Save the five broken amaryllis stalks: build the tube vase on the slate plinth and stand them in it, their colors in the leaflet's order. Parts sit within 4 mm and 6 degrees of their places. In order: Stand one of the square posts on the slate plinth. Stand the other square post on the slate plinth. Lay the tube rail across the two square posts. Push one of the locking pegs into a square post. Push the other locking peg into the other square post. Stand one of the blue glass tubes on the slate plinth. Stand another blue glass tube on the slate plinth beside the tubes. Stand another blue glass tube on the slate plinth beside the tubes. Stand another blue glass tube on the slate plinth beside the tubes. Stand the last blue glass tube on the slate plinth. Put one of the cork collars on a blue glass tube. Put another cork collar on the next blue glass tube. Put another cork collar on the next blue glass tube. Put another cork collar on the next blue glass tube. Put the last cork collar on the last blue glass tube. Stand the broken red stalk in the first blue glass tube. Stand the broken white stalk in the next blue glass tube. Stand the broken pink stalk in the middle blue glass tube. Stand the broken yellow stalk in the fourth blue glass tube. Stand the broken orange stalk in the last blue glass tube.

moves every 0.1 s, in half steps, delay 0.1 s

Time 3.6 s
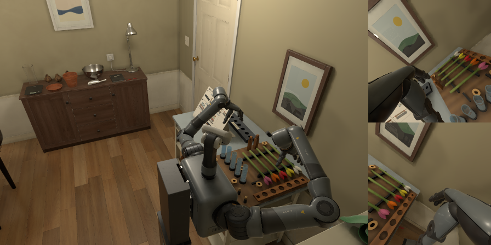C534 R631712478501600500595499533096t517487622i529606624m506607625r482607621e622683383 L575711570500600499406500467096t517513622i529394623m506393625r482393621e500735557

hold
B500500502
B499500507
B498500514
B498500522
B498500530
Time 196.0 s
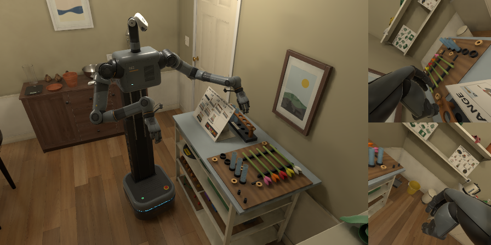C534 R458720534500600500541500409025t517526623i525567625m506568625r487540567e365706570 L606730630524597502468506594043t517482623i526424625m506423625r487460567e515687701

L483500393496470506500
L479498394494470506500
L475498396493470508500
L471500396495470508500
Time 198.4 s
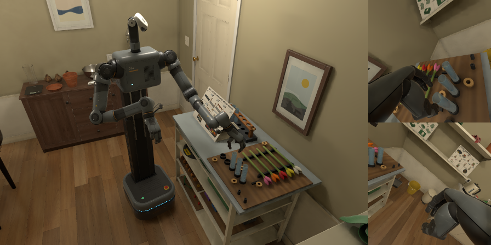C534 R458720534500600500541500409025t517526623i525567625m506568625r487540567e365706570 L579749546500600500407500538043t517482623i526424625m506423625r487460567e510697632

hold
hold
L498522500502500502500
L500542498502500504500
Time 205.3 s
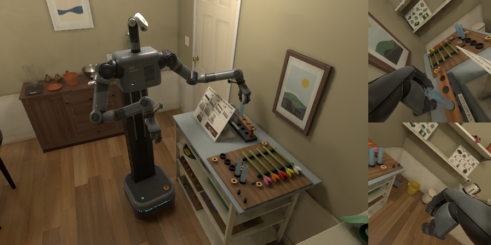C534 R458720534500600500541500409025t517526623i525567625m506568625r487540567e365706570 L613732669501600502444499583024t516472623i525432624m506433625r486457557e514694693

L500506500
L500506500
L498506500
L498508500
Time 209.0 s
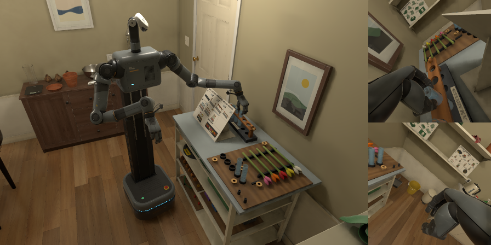C534 R458720534500600500541500409025t517526623i525567625m506568625r487540567e365706570 L613757669501600502444499583023t517472623i525432624m506433625r486457557e514697689

hold
hold
hold
hold
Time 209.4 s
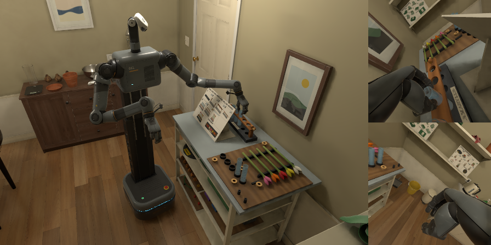C534 R458720534500600500541500409025t517526623i525567625m506568625r487540567e365706570 L613756669501600502444499583023t517472623i525432624m506433625r486457557e514697689

L500498504498500500500
L500498504496500502500
L500500504
L502502502
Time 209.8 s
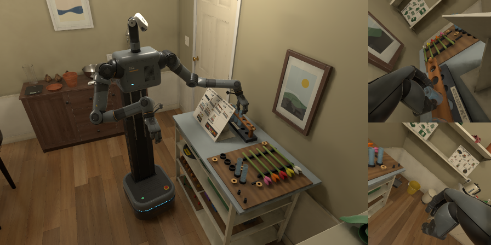C534 R458720534500600500541500409025t517526623i525567625m506568625r487540567e365706570 L613756669501600500444500583023t517472623i525432624m506433625r486457557e514696689

L500504500
L500506500
L500508500
L498510500
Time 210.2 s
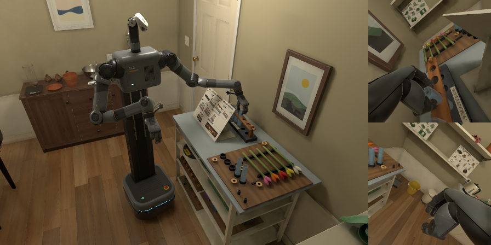C534 R458720534500600500541500409025t517526623i525567625m506568625r487540567e365706570 L613757670500600500444500583023t517472623i525432624m506433625r486457557e515696688

L498510502500500500500
hold
hold
Lt501483494
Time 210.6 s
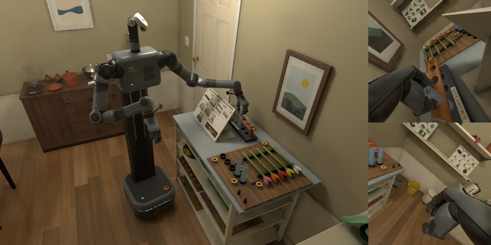C534 R458720534500600500541500409025t517526623i525567625m506568625r487540567e365706570 L613757669501600500444501583023t517472623i525432624m506433625r486457557e515696688

hold
hold
L498504502
L498500500
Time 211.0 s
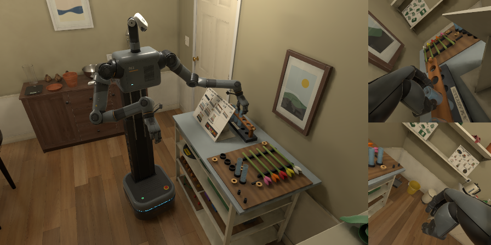C534 R458720534500600500541500409025t517526623i525567625m506568625r487540567e365706570 L613757669501600499444501583023t517472622i525432624m506433625r486457557e515696688

L498500500
L496500498
L498500498
hold
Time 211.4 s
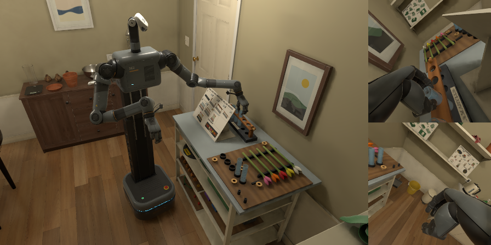C534 R458720534500600500541500409025t517526623i525567625m506568625r487540567e365706570 L613757669501600499444501583023t517472622i525432624m506433625r486457557e514696688

L502502500
L504502502
L502502504
L500502504
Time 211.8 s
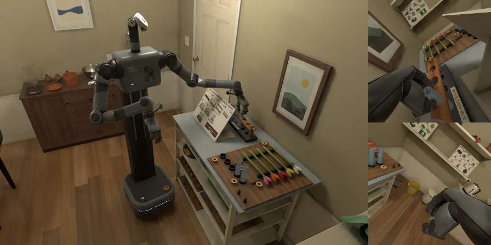C534 R458720534500600500541500409025t517526623i525567625m506568625r487540567e365706570 L613757669501600500444501583023t517472622i525432624m506433625r486457557e515696688

L498502504
L496502504
L496502500
L496502498
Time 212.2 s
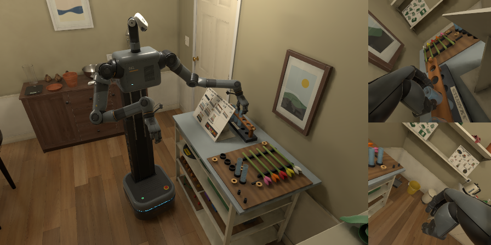C534 R458720534500600500541500409025t517526623i525567625m506568625r487540567e365706570 L613757670501600499444501583023t517472622i525432624m506433625r486457557e515696689

hold
L500502498
L502504500
L502506502
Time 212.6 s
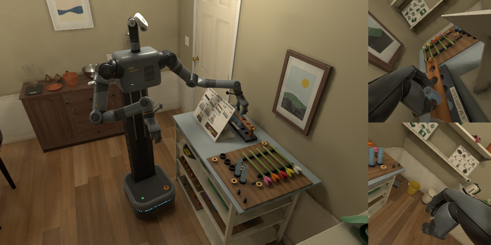C534 R458720534500600500541500409025t517526623i525567625m506568625r487540567e365706570 L612757669501600499444501583023t517472622i525432624m506433625r486457557e514696688

L502508502
L500510502
hold
hold
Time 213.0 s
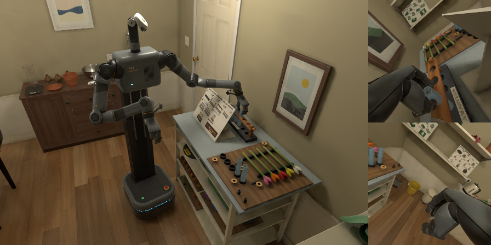C534 R458720534500600500541500409025t517526623i525567625m506568625r487540567e365706570 L613757669501600499444501583023t517472622i525432624m506433625r486457557e515696688

L500504502
L500502502
L500502502500508502500
L500502502500516500500
L500502502500520500500
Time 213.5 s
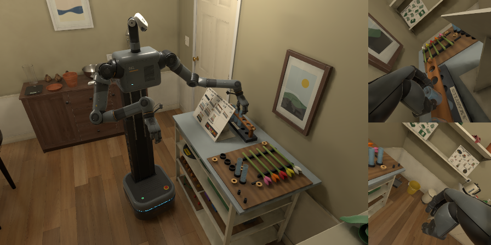C534 R458720534500600500541500409025t517526623i525567625m506568625r487540567e365706570 L613757669501600499447501585023t517472622i525432624m506433625r486457557e515696688

L502500500500522500500
L502498500500522500500
L500498500500518500500
L498498500502510500500
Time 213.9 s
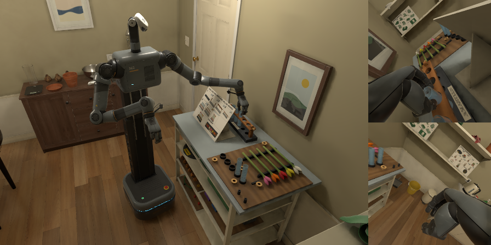C534 R458720534500600500541500409025t517526623i525567625m506568625r487540567e365706570 L613758669501600499461501592023t517472622i525432624m506433625r486457557e520692687

hold
L500500500500494500500
L500500502500486500500
L498502502500482500500
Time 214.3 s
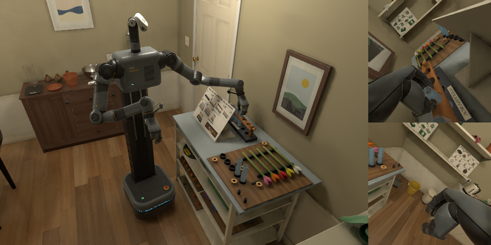C534 R458720534500600500541500409025t517526623i525567625m506568625r487540567e365706570 L613758669501600499461501592023t517472622i525432624m506433625r486457557e521691687

L498502500500484500500
L500502500
hold
hold
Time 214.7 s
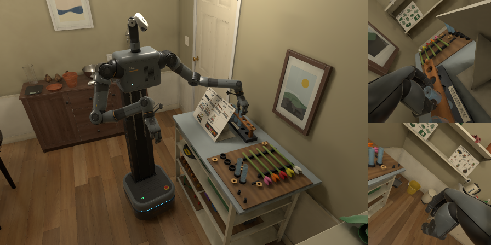C534 R458720534500600500541500409025t517526623i525567625m506568625r487540567e365706570 L613758669501600499453501588023t517472622i525432624m506433625r486457557e518694688

hold
L498500500
L498502500t502484496m500509497
L498508500
L500512500
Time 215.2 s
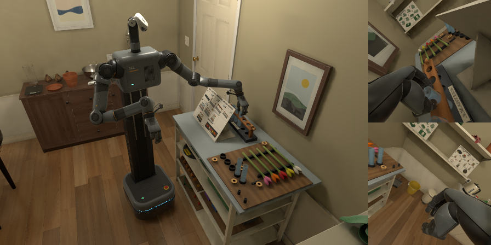C534 R458720534500600500541500409025t517526623i525567625m506568625r487540567e365706570 L613759669501600499453501588024t516472623i525432624m506433625r486457557e518694688

L500514500
L500510500
hold
hold
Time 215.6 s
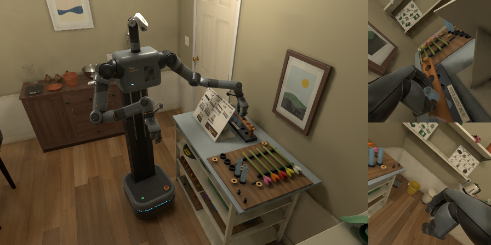C534 R458720534500600500541500409025t517526623i525567625m506568625r487540567e365706570 L613761669501600499453501588024t517473623i525433624m506434625r486457557e519693687

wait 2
L500504500t501491498i500505499m500504499
Lt500501500i500501500m500501500
Li500499500m500499500
Lt500501500i500498500m500498500
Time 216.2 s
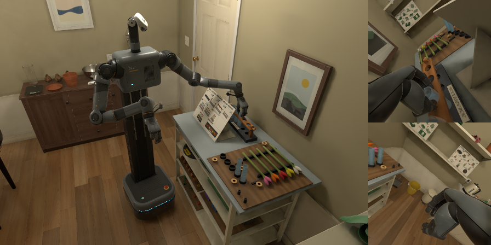C534 R458720534500600500541500409025t517526623i525567625m506568625r487540567e365706570 L613761669501600499453501588025t517474623i525432625m506433625r486457557e519693686

Lt500501500i500497500m500497500
Lt500502500i500497500m500497500
Lt500506500i501494500m500493500r500502504
Lm500495500r500503506
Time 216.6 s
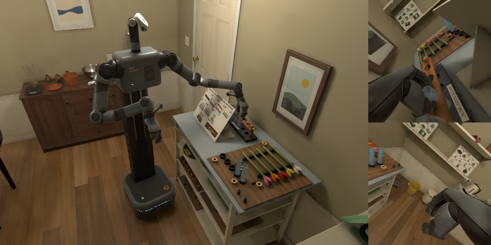C534 R458720534500600500541500409025t517526623i525567625m506568625r487540567e365706570 L613762669501600499453501588031t516476623i526429625m506430625r486457557e519693686

Li500498500r500502507
L500498500r500501505
Lr500500504
hold
